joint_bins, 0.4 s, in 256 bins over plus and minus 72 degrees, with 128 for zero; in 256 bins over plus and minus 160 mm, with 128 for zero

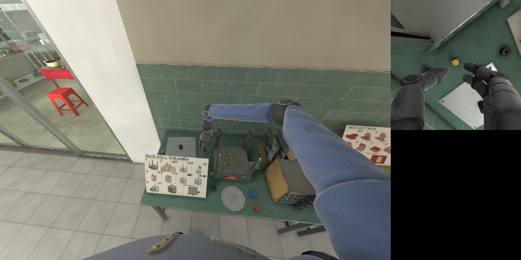R joints 77 14 -108 71 -66 -5 7, 823 -16 92, -2 0 -100, -78 63 2, 32, tips 0 -28 176, 15 27 178, -15 26 178. Torso joints 901. Base. Camera 140 4 979, 69 7 -72, 10 -100 0

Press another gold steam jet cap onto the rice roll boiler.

124 126 127 122 131 127 127 54 128 128 128 128 128 128 128 128 128 128 128 128 128
